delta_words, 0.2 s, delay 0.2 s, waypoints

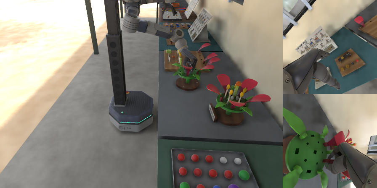R 290 549 1005, -18 88 -44, 92 0 -38, 4, tips 16 32 123, 16 58 125, 7 45 63, -10 43 56, -22 42 51. L 267 407 1946, -1 100 0, -100 -1 8, 96, tips 15 12 123, 21 -106 124, 4 -106 125, -13 -107 122, -28 -104 102. Base. Camera 1519, -1 58 81, 100 2 0

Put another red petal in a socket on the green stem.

R left 1 down 10 near 1 tipaway 1 tipright 1 close 4t501508498i502490497m500500500r500500500l501499501 L away 1 tipaway 0 B500500500
